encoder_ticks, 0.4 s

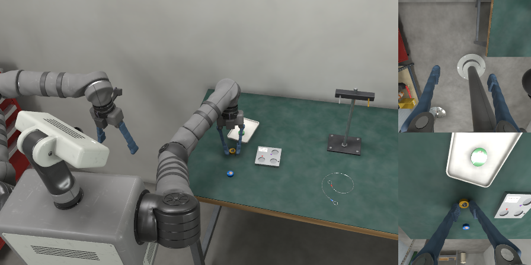R joints 62 -20 52 63 54 149 78, 587 -293 20, -29 -4 -96, 14 -99 0, 24. L joints 114 30 -100 117 -101 100 -144, 410 70 218, 0 0 -100, -30 -95 0, 124. Camera -468 -476 1180, 69 20 -70, 17 -98 -11
2755,1817,2637,2762,2663,3740,2930,24,3348,2387,910,3377,901,3184,407,124

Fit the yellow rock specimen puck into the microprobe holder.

2796,1802,2676,2781,2596,3748,2869,19,3348,2387,910,3377,901,3184,407,124
